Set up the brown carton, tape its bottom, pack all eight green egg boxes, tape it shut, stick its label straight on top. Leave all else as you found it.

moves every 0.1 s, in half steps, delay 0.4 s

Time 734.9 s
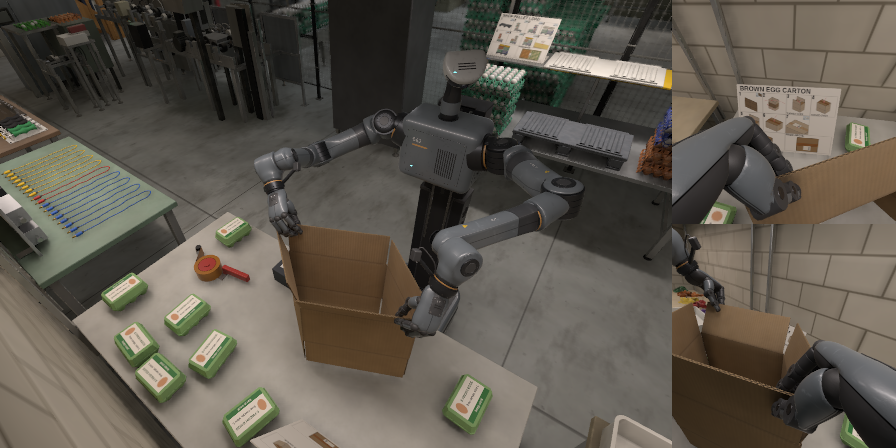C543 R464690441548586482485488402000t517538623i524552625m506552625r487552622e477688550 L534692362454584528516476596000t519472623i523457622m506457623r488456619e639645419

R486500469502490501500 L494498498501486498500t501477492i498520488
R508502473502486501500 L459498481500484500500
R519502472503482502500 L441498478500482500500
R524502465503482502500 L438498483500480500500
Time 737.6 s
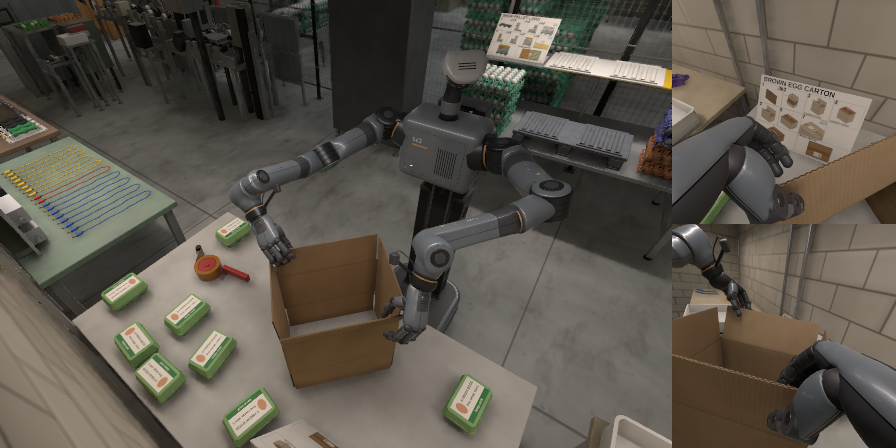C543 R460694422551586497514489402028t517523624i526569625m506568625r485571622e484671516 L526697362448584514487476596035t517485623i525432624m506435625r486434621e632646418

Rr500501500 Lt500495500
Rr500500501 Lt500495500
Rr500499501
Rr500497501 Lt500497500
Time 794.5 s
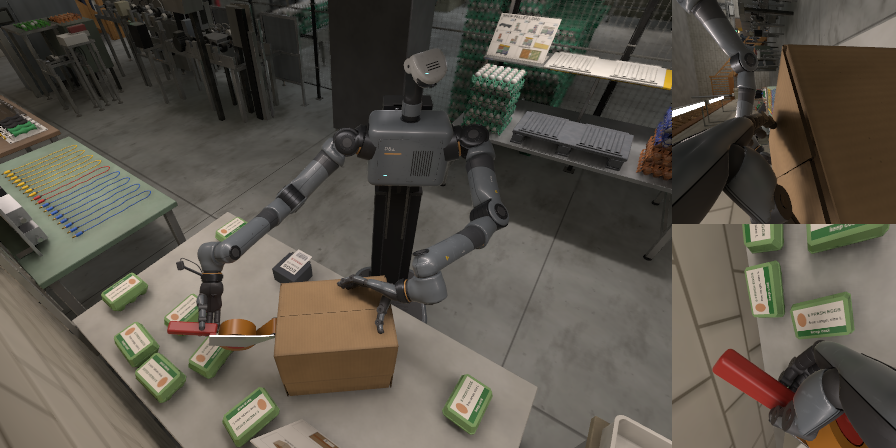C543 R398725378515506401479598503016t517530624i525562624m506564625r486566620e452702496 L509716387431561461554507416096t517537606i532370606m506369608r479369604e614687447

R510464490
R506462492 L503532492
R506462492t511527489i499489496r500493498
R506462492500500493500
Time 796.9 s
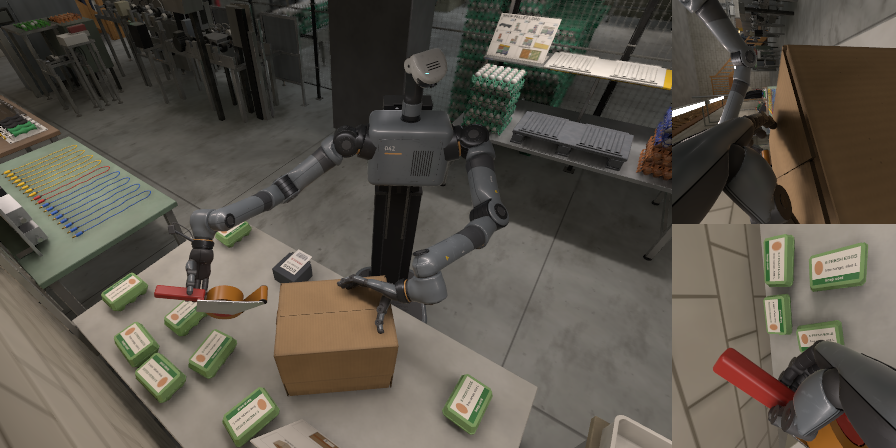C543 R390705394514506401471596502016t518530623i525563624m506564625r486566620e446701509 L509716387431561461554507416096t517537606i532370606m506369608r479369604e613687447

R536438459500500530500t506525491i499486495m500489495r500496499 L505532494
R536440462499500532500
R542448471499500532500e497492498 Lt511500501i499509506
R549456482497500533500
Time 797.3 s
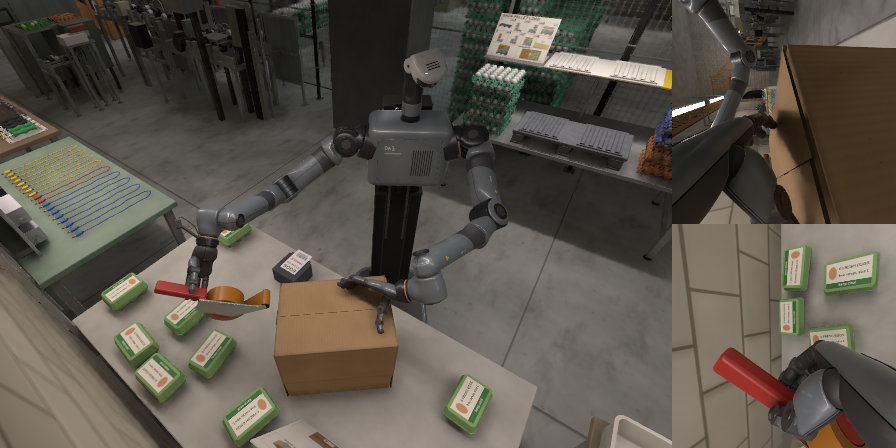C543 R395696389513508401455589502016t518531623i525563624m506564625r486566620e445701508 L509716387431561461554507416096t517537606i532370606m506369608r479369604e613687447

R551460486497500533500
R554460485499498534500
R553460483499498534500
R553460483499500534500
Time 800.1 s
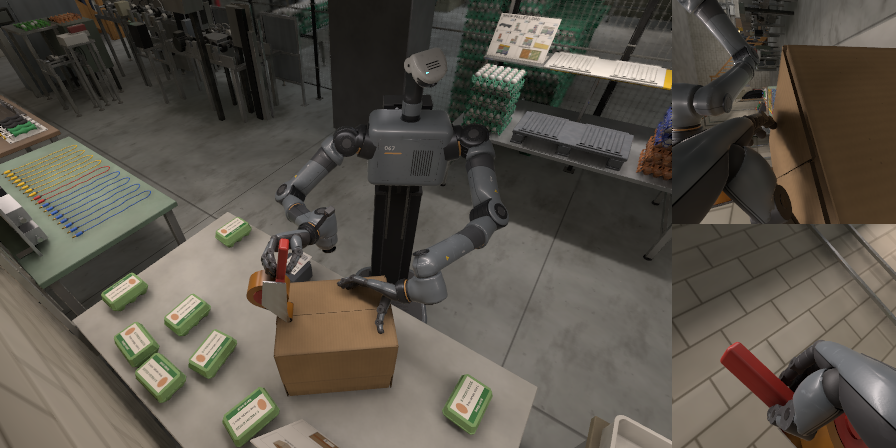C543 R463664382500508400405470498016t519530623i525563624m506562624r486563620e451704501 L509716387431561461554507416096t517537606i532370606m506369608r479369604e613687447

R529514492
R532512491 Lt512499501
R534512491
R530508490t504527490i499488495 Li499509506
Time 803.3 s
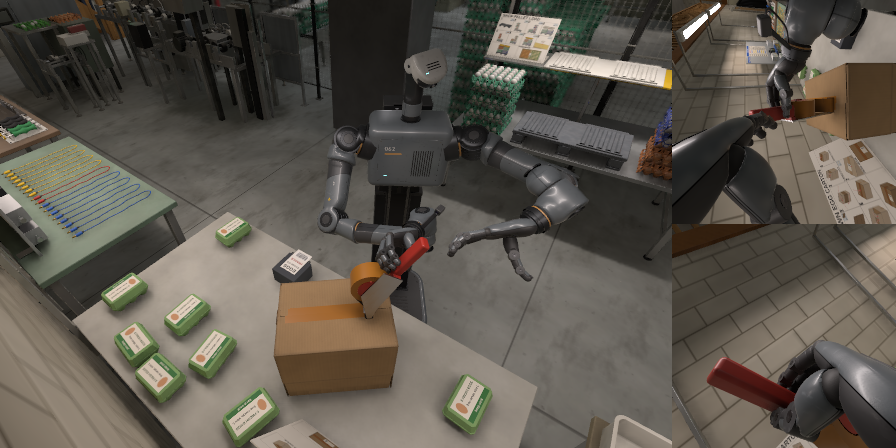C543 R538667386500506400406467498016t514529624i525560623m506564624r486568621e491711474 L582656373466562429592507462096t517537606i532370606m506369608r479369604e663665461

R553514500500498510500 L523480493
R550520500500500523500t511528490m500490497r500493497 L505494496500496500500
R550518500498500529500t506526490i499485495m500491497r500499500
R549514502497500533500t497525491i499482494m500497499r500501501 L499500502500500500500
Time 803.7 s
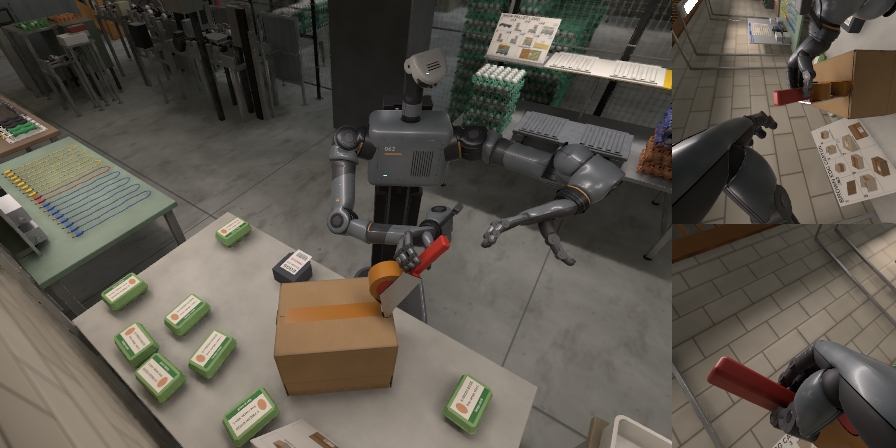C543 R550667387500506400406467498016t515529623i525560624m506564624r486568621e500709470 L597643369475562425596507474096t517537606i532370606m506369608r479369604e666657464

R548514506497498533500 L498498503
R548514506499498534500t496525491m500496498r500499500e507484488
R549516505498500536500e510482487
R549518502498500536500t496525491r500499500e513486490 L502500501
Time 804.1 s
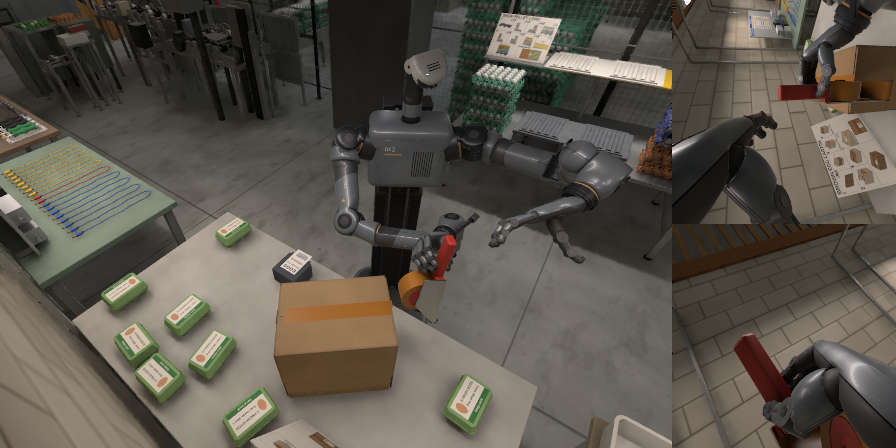C543 R561671387499505400413450498014t526531623i525565625m506559624r486562619e506708469 L599642368477562425597507477096t517537606i532370606m506369608r479369604e667656464

R546528502499498534500e510492493
R540534503499498534500t496525490r500499500
R535540504499500534500
R533540503499500534500t495526490i499483494 L495502504
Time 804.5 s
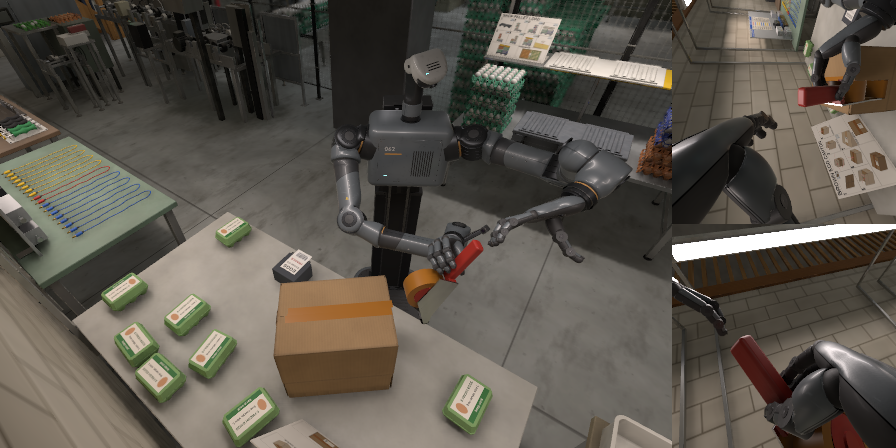C543 R572675388498503400429430500015t523531623i525565625m506560623r486562620e508704467 L599641368477562425597507476096t517537606i532370606m506369608r479369604e666656464

R533540503499500534500 L478514506504500498500
R535540504499500534500 L460528510511500496500
R536542502499498534500t494525490r500499500 L440536517520502493500
R533542503499498534500 L426542522530502490500
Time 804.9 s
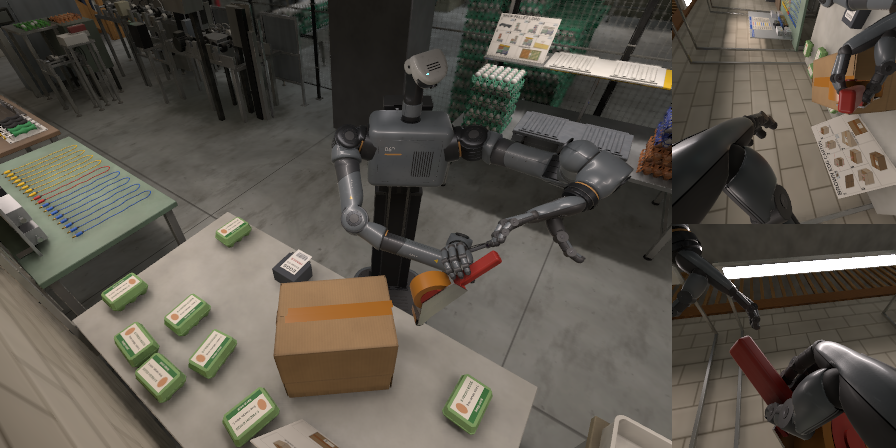C543 R580683388497501400449414501015t523531623i525565625m506560623r486561620e511703466 L599641368477562425597507476096t517537606i532370606m506369608r479369604e666656464

R523546503499500534500 L413544525532502491500
R514552501500500533500 L406544524526502492500e457494467
R509556502500500533500 L403546522520502493500e456496469
R509554502499500532500t494526490i499483494r500499500 L406548519516500495500
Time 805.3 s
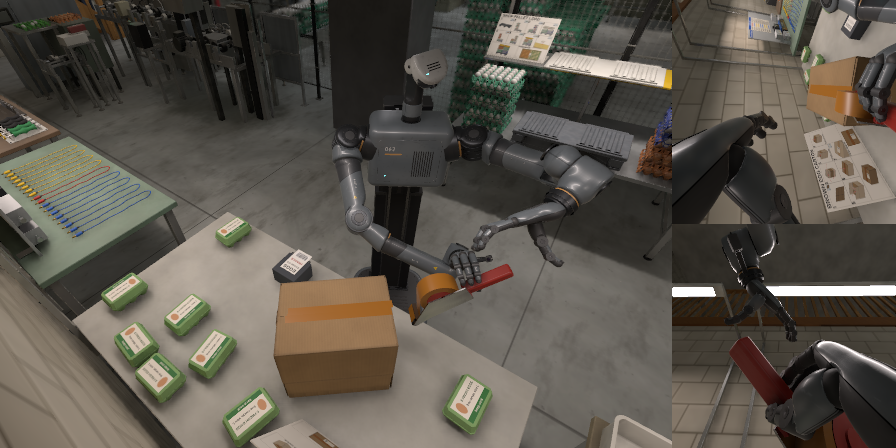C543 R589693389498498400474403502015t521530623i525565625m506560623r486560620e514703466 L587650371480573435597506476096t517537606i532370606m506369608r479369604e662656459

R512554501499500532500 L404552518514500495500
R512550501499500532500 L406552514512502497500
R506532502501500521500t493525490i499483494 L406552514510502497500
R502510501501498508500 L408554516510500497500
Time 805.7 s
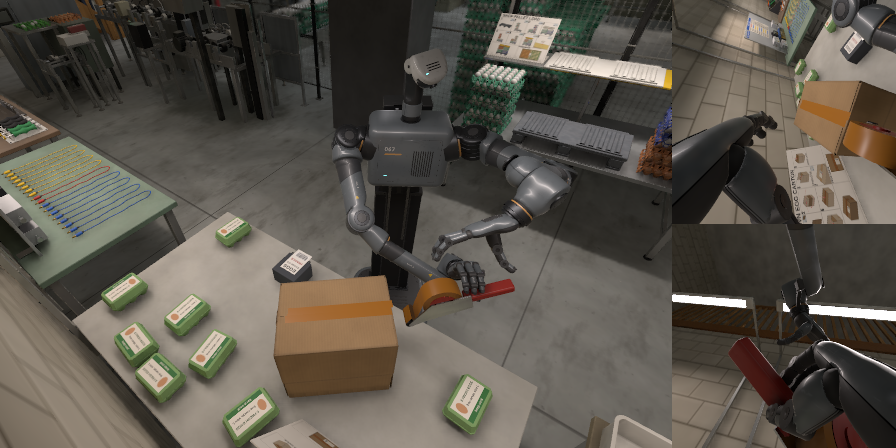C543 R591704389498497400495400503015t521530623i525565625m506561624r486560620e515704467 L569659376483583447597505477096t517537606i532370606m506369608r479369604e654655454

L408556516510500497500e443508479
L409556514508500499500
L410558512507500498500
L410560512508502499500
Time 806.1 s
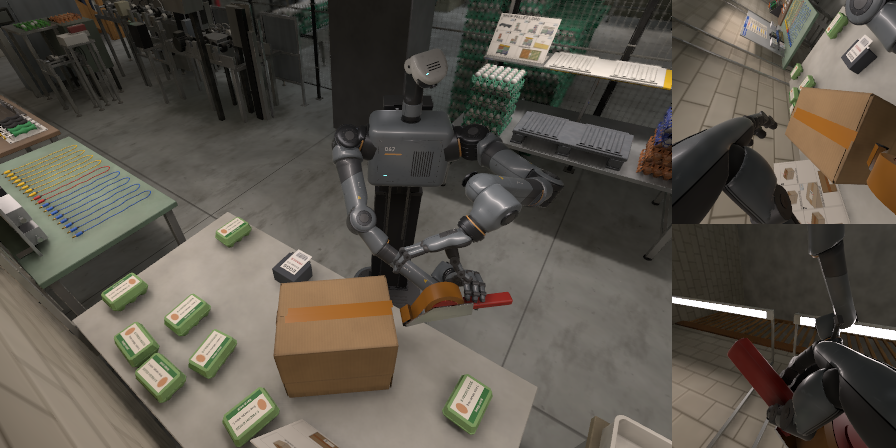C543 R593713389498496400511401504015t520530623i525565625m506561624r486559620e516705468 L549671379485588456597504477096t517537606i532370606m506369608r479369604e643658447

R499498502499500504500 L413564512510502497500
R499498502 L416566512510500497500
Rt493525490i499484494m500495499r500498500 L417568510510500497500
L423574509510500497500
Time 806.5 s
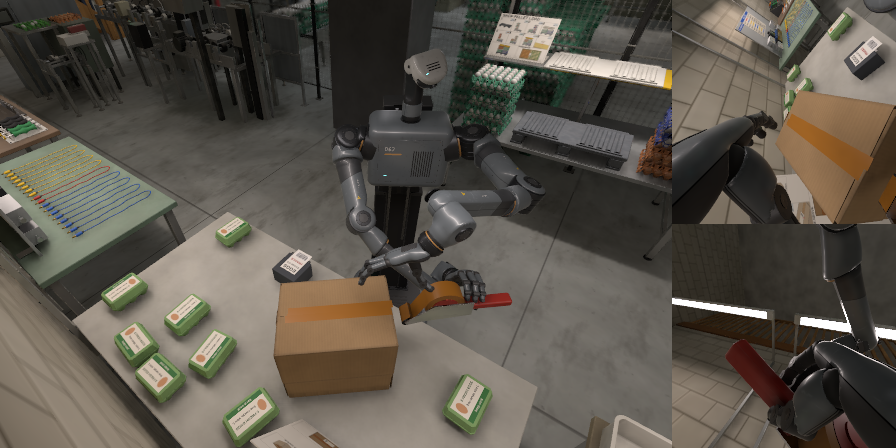C543 R593713389499496400511401504016t519530623i525564625m506561624r486559620e515705468 L529684382487592462597504477096t517537606i532370606m506369608r479369604e629661443

L434582508510500497500
L450586507512502497500
L472568504e453516512
L492546501e484514505
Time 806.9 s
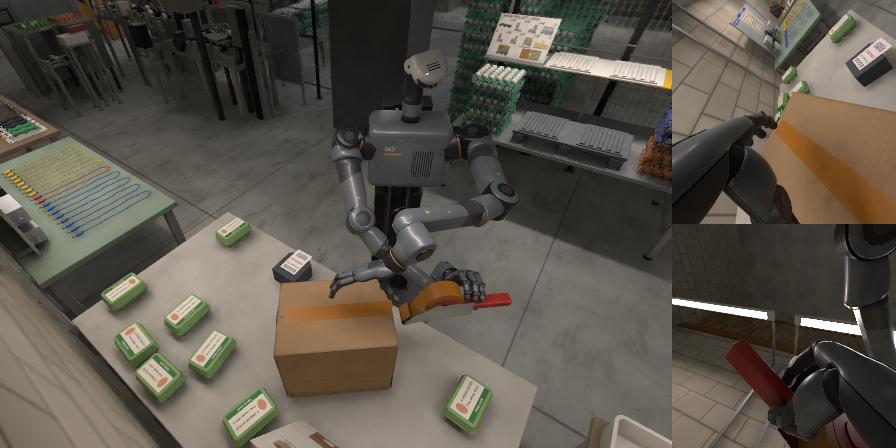C543 R593713389499496400512401504016t518530623i525564624m506562624r486559620e515705468 L511698384489595470597504477096t517537606i532370606m506369608r479369604e612665442

Rr500497499 L503534500e497514500
L504532501
L502518501
hold
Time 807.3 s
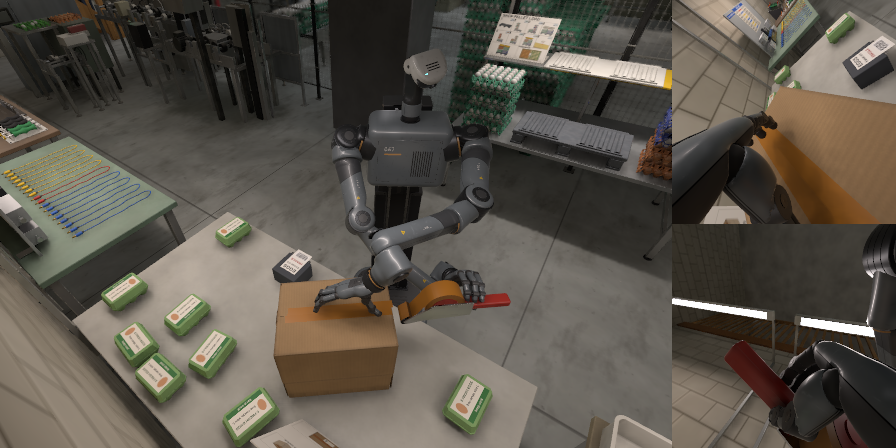C543 R593713389499496400512401504016t517530623i525564624m506562624r486559620e515705468 L501714385491597477597503476096t517537606i532370606m506369608r479369604e597669444

Lt502500500
hold
Lt503500500
R498498499 L498510499
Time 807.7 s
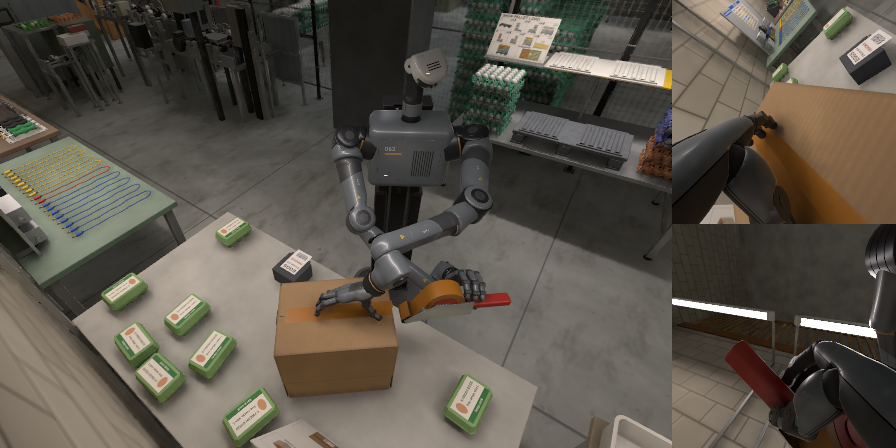C543 R593712389499495400512401504016t517530623i525564624m506562624r486559620e515705468 L502718385491597476597503476096t515537606i532370606m506369608r479369604e596671445

R496510499501502506500
R492532497500502510500 Li500501501
R490548497499500514500 Lt503500501
R490552497501498516500
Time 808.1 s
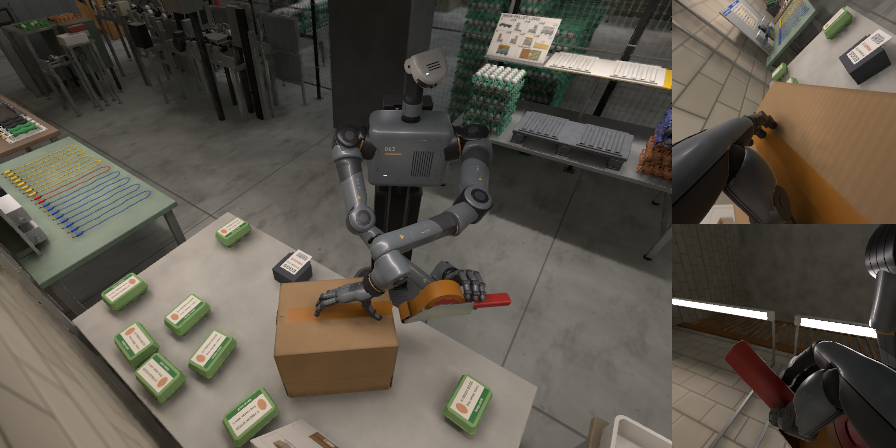C543 R593713389499496400512401504016t517530623i525564624m506562624r486559620e515705468 L502719385492597476597502476096t516537606i532370606m506369608r479369604e596671445

R484544498500500513500
R476524499500500510500 L500510500t504500501
R471504498500500507500
R475488496501500506500i499485495m500495498r500496498e468490486 Lt504500500i500502501
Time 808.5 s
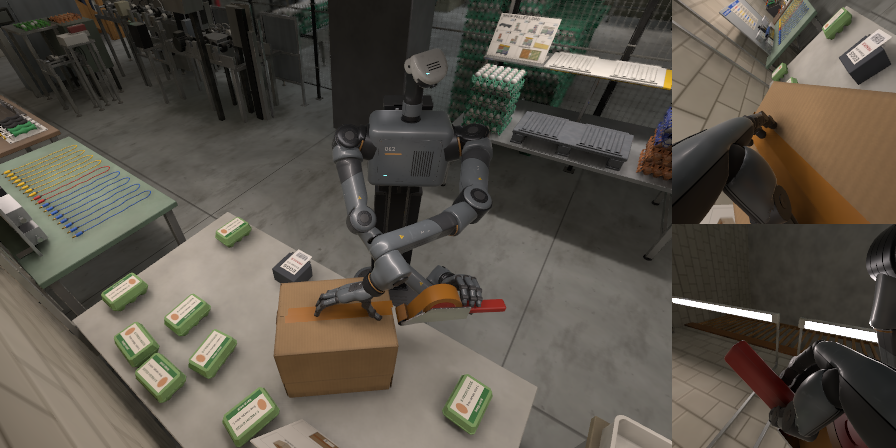C543 R592720389499495400519402505016t517530623i525564624m506562624r486559620e515706469 L502719385492597476597502476096t516537606i532370606m506369608r479369604e596671445

R478480496e469486484
R476478495499502504500e468486486
R476476495i499483494r500498499e470486487
R480472493499502504500
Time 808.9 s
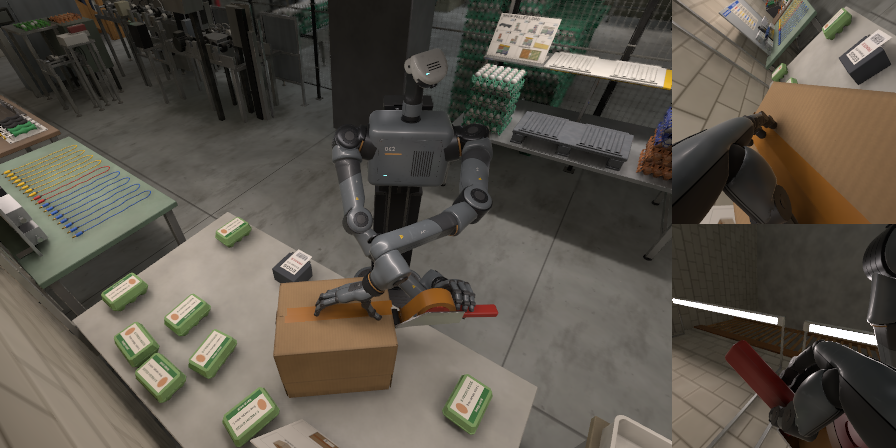C543 R588724389500495400524403505016t517530623i525564624m506562624r486559620e512708469 L501718385491597476597502476096t516537606i532369606m506369608r479369604e596671445

R483468492 Lt504501500
R485466494t492525490i499481493r500501501
R488462496
R491456496i499482494m500497499
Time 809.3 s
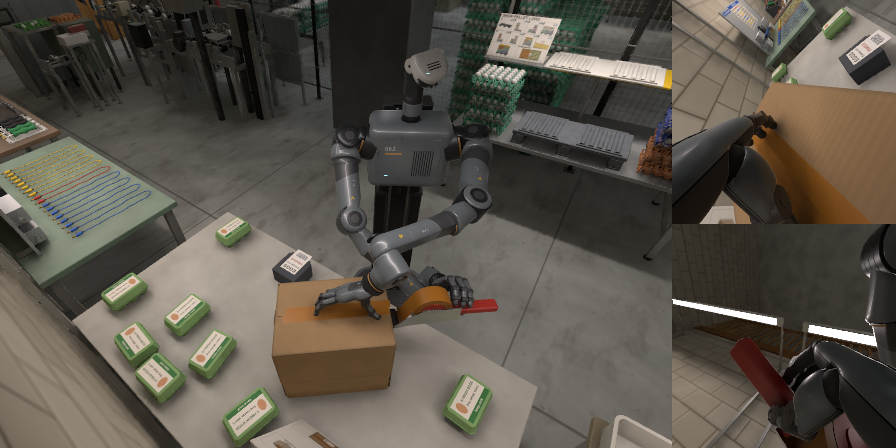C543 R586719389500495400525403505016t519531623i525566625m506561624r487557619e507705467 L501718385492597476597502476096t516536607i532370606m506369608r479369604e595671445

R497452498 L505510496t505501500
R498450496
R495450496t489525490i499482494r500499500
R495450496
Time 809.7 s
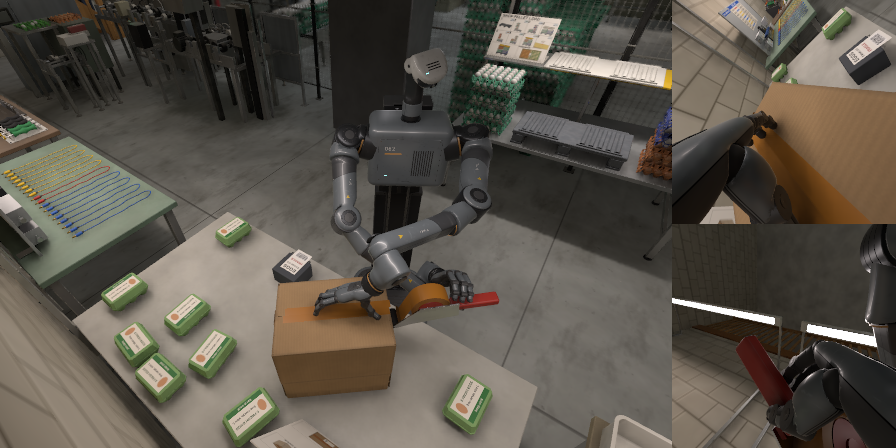C543 R584712389500495400524403505016t520530623i525566625m506560624r486557619e502702465 L501718385492597476597502475096t517537606i532370606m506369608r479369604e595671445

R502446497500502497500e494480488 Li500501502
R520444500501500486500i499483494r500497499e518488489
R533444500500500477500t498525491i499485495r500494498e538496493 L505494494
R536440499501500473500e544498495 L506462489t503501499
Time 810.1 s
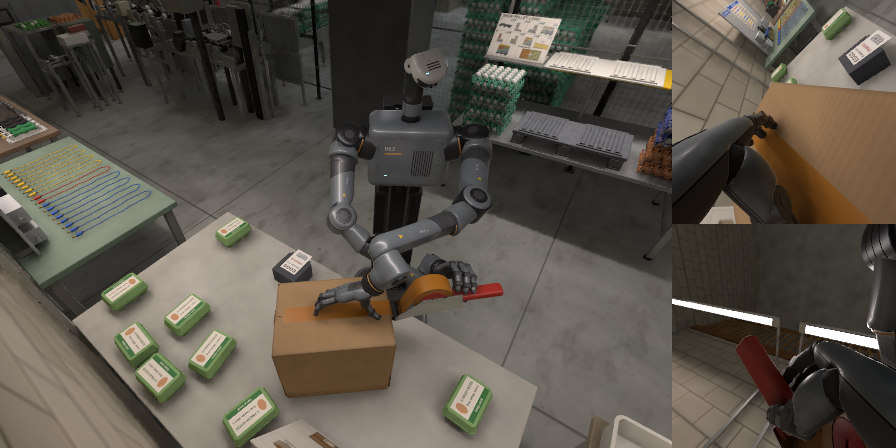C543 R584702389499495400524403505016t519530623i525566625m506561624r486557620e498699463 L501718385492597476597502475096t517537606i532370606m506369608r479369604e595671445

R532440501502500471500e545498497 L502434484i500501500
R532440504501500473500e548496499 L501420486t497500499i500499499
R524452505500500480500e541496499 L498418489
R511476506499500492500t499526491i499485495m500495498e518496499 L500422490t497500500i500499499
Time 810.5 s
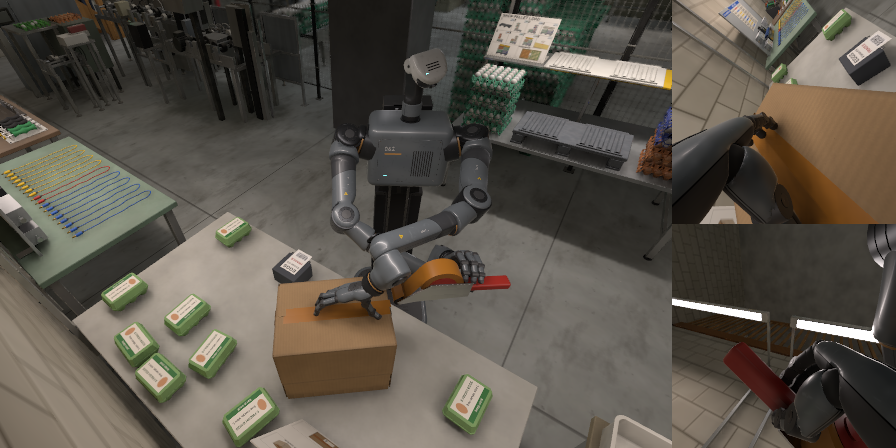C543 R588690389498496400511401504016t513530623i525563624m506562625r486560621e501696461 L502717384492597476597503475096t520537607i532371608m506369608r479369604e595670445

R500494503e502496497 L513422490500502507500
L536420489497508518500
L564424488493510522500
Rt500526490 L587432491491508521500
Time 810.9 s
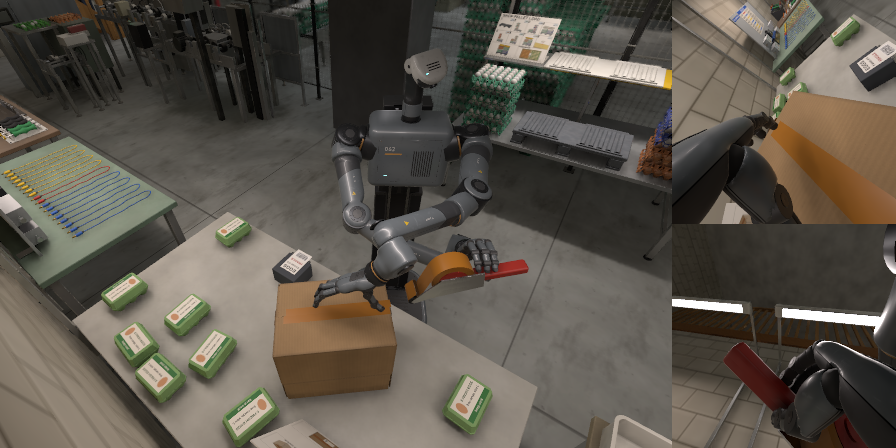C543 R594679389498498400492400503016t513529623i525563624m506562625r486560621e511696461 L502700381491597476597504476096t518537606i532370607m506369608r479369604e593662444

R506498502 L599440492490504517500
L599446492488502513500e602510502
L597452491487500510500e594506508
L596456490486498509500e586506512
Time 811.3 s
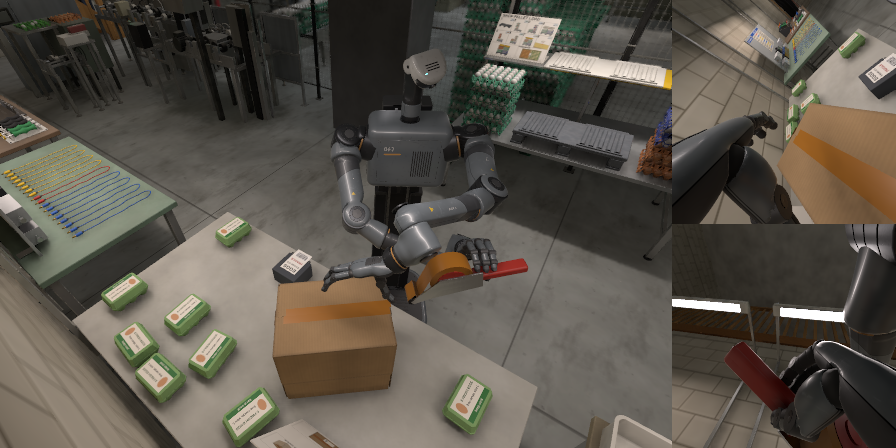C543 R593679389498497400491400503017t514529623i525563625m506561624r486559620e512696461 L511684378478594473595514471096t517537606i532370607m506369608r479369604e603659442

L596456490486498509500e580504518
L599458492485498506500e575500520
L600456491485496504500
Rt500526491i499484494m500497499r500496498 L600456491485496504500
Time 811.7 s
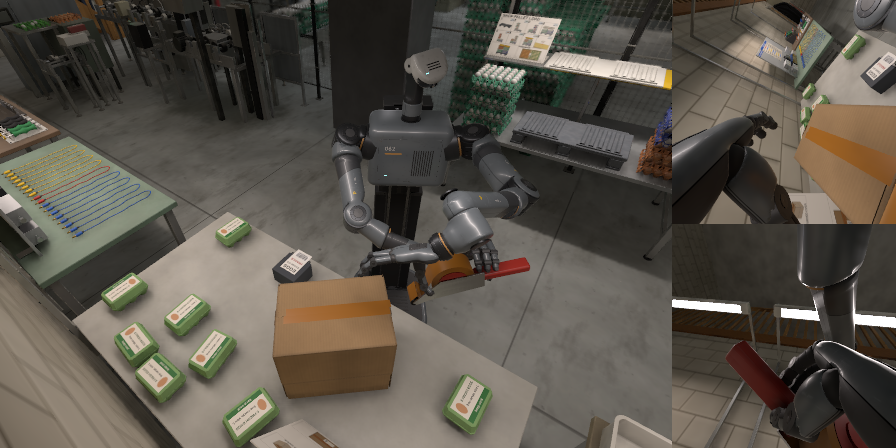C543 R594679389498497400491400503017t515529623i525564625m506561624r486558620e512695461 L532672376468588464593520468096t517537606i532370607m506369608r479369604e625662442

R480486503499500494500e486492502 L600454491483496502500
R447478507502500481500e464500505 L599460492482494501500
R422468511502500471500e446506505 L596458492480492500500
R413464509500500470500e442510507 L596458492481492498500
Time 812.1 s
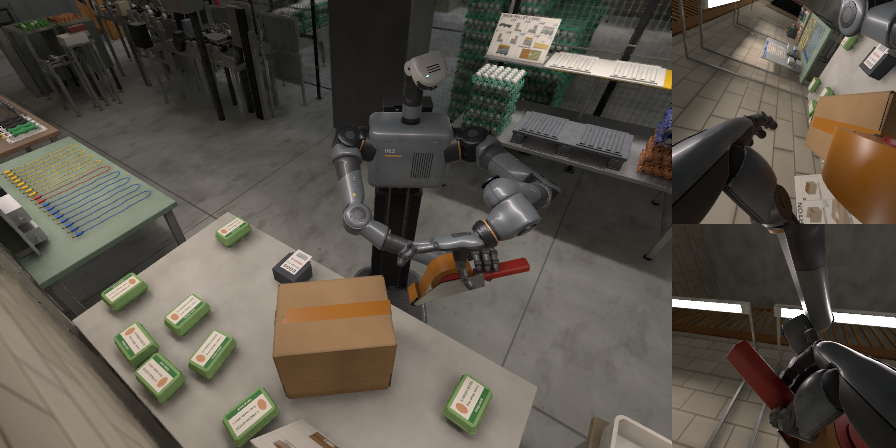C543 R594679389498497400491400503017t516529623i525564625m506561624r486557620e512697461 L554662373466581453592521468096t517537606i532370607m506369608r479369604e642662447

R411462508500500470500e443510509 L593456490480490497500
R414464508500500470500e446510512 L593456490478490496500
R416464509500500470500e452510514 L586458492479490494500
R417462510500502470500e454508515 L571464496485490494500
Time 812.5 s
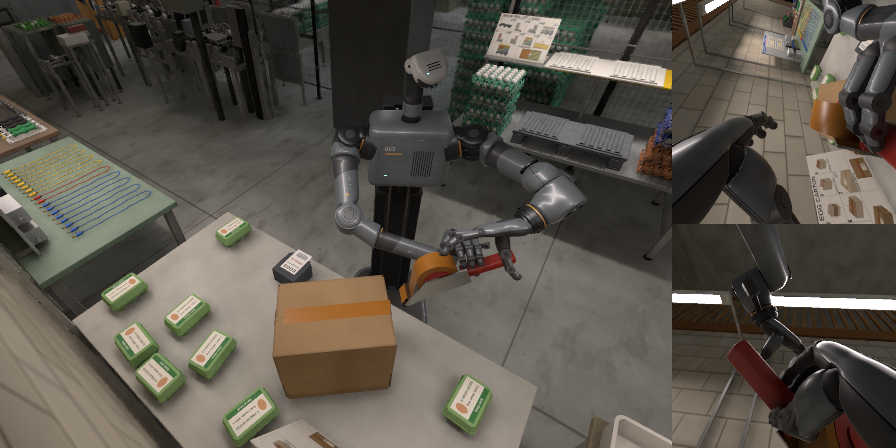C543 R582674390498499400475403502017t516529623i525564625m506561624r487556619e505697461 L576653371467573440594517470096t517537606i532370607m506369608r479369604e655661454

R416464509501502468500e455506516 L544476498489492494500
R416464509501500468500e458506519 L516490499
R413464509500500470500e460506520
R414464508500502470500e461508521 L497500500500500500500
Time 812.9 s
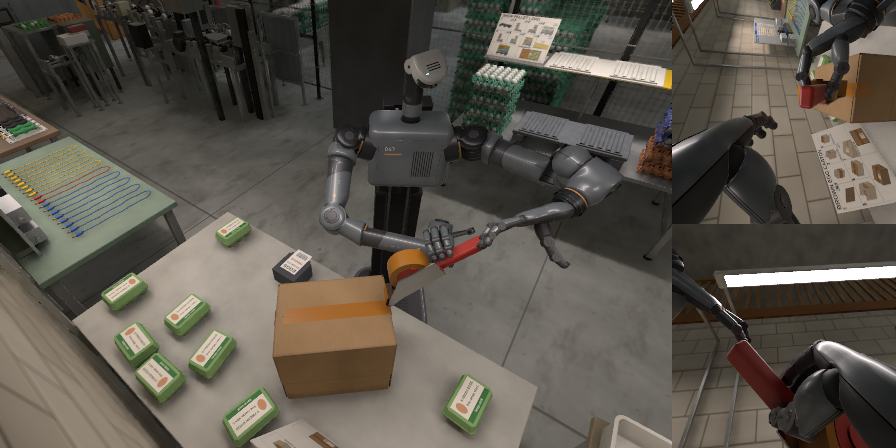C543 R564667391498501400452412500017t516529623i525563625m506561624r487556619e493699464 L595643368474564428596510474096t517537606i532370607m506369608r479369604e664658461

R416464509500502470500e467508520
R419464511499502469500e469506521
R417464510499502469500e471506521
R416462509501500468500e473506522 L500500503
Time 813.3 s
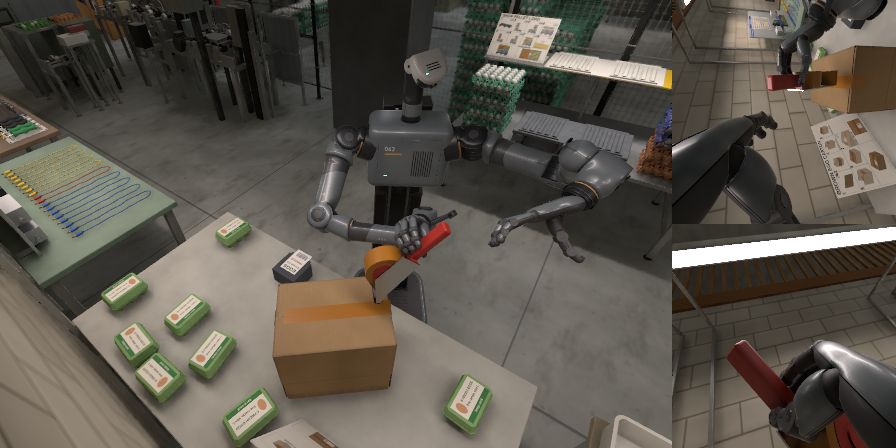C543 R545660393498503400432427499017t516529623i525563625m506561624r487557619e483701468 L599641368477562425597507477096t517537606i532370607m506369608r479369604e666657463

R416464509501500468500e476506519
R416464512500502470500e478504519
R416464512500502470500t501527490r500497499e482506517
R417464510501500468500e486504515
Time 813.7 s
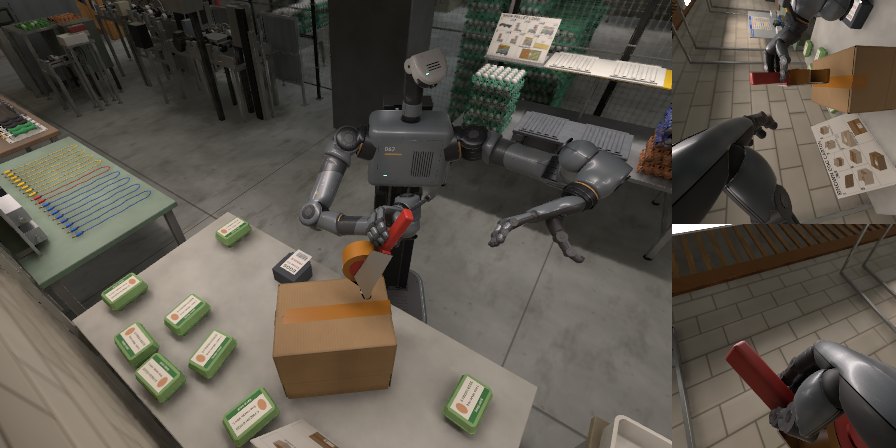C543 R524651394499505400414449498017t515529623i525563624m506561624r486557619e474704474 L599641368477562425597507477096t517537606i532370607m506369608r479369604e666657463

R437472507501500476500e493502510
R469484504e498500503
Rt503526491e501498498
hold
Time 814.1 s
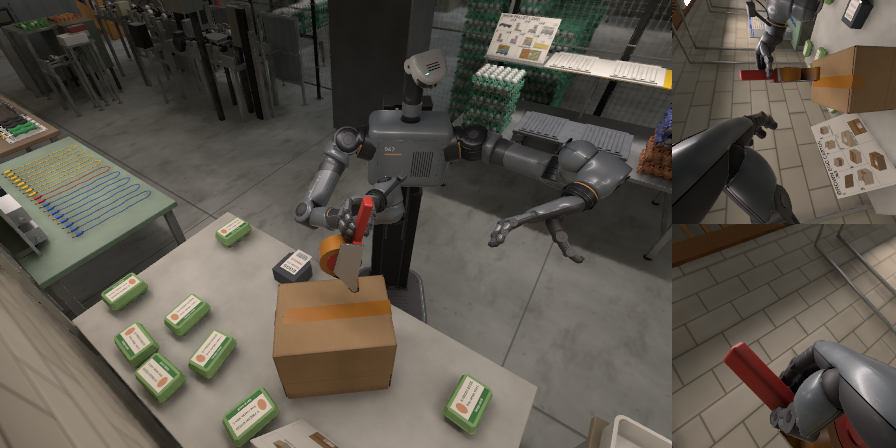C543 R508645395500506400405468498016t515529623i525563624m506561624r486559620e471705478 L599642368477562425597507477096t517537606i532370607m506369608r479369604e666657463

hold
R500498503500502500500
R500498503
R500498503500500500500 L499498504
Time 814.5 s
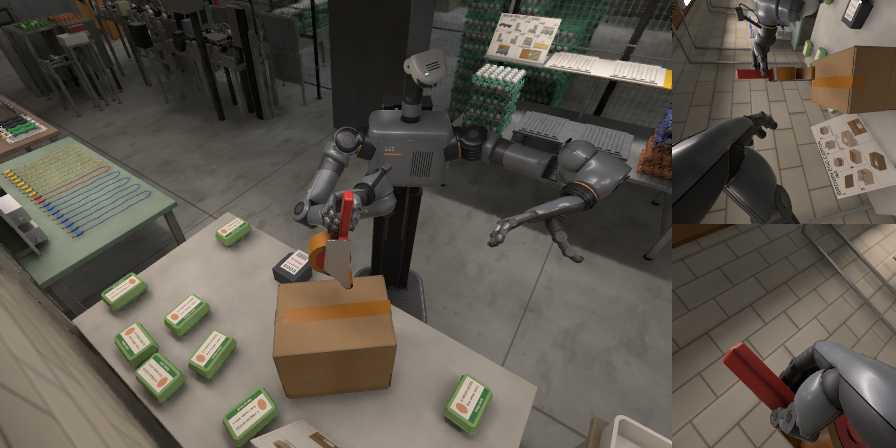C543 R501642396501507400403476497016t514529623i525563624m506562625r486559620e470705479 L599641368477562425597507477096t517537606i532370607m506369608r479369604e666657463

Rt504527491r500495498 L500498503
hold
R502498501
hold
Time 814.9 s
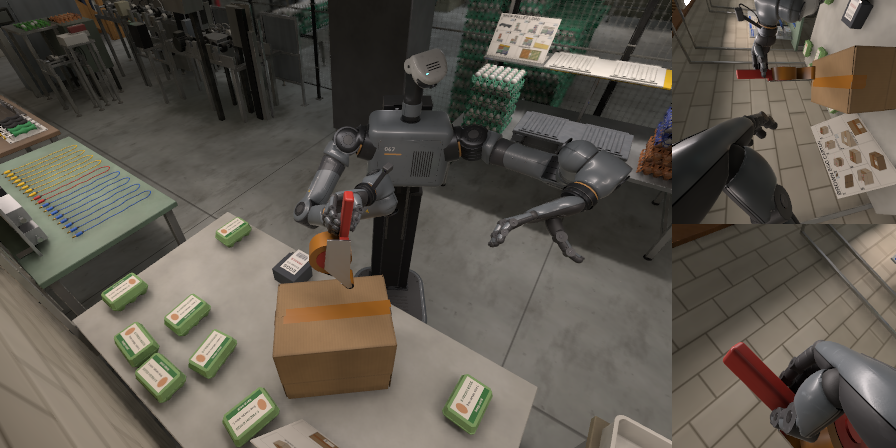C543 R502642396500507400403476498016t515529623i525563624m506562625r486559620e470705479 L599641368477562425597507477096t517537606i532370607m506369608r479369604e666657463

R497498500
R479502494
R457510487500500503500e471500525
R431514478502500504500e458498536
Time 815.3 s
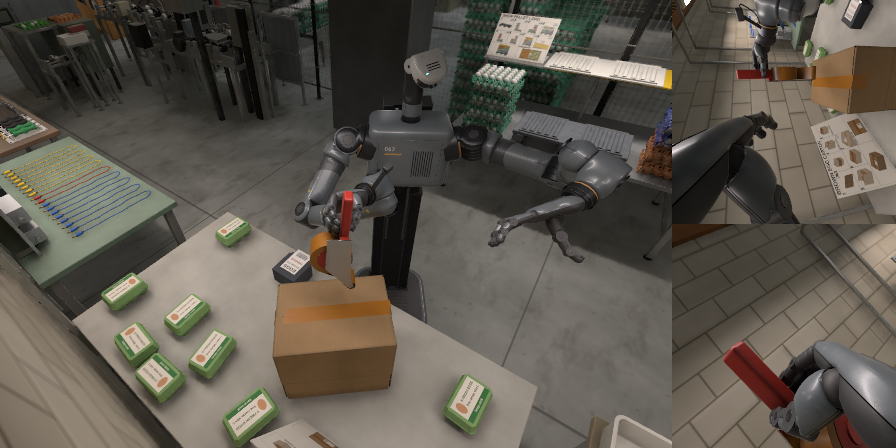C543 R502642396500507400403476498016t515529624i525563624m506562625r486559620e470705479 L599641368477562425597507477096t517537606i532370607m506369608r479369604e666657463

R412514474504500505500e456498542
R403514472e457496543 L496498502
R406514472502502504500t504527490e460494543
R410518470502502507500e465492539 L503500502
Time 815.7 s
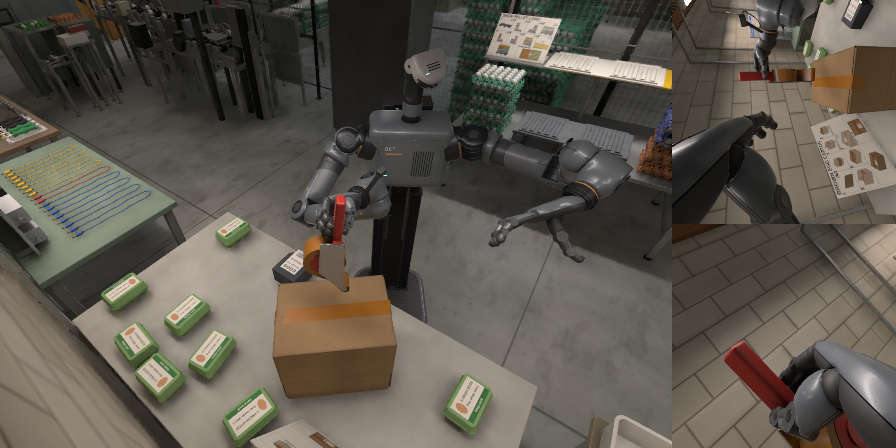C543 R496644393500507400403475498016t516529624i525563624m506562625r486558620e467706481 L599641368477562425597507477096t517537606i532370607m506369608r479369604e666657463

R413522472502502507500e469492537
R421536475504500505500e475498536
R436550479505500506500e481502536
R468548489502502507500e491506526
